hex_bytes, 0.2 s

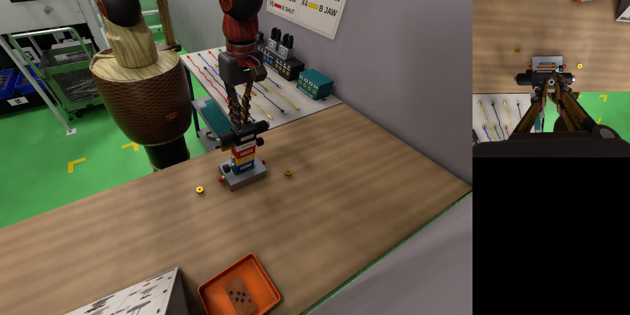R 10 367 476, 1 100 -1, -87 0 -49, 13. Base. Camera 650, 0 74 67, 100 0 0

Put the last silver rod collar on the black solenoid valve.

80180B867800800800EF2800800800
